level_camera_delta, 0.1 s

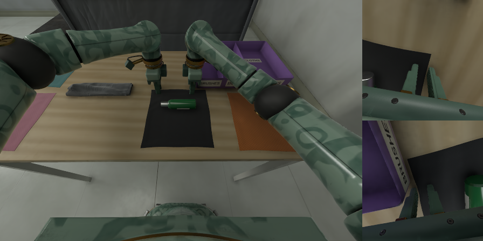R 49 389 417, -2 100 -1, -1 -1 -100, 20. L -101 389 419, 0 100 1, 0 -1 100, 20. Base. Head 0 57. Camera 402, 0 84 54, 100 0 0

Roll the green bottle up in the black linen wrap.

R501502499500500500496 L500501499500500500497 B500500500 E499500
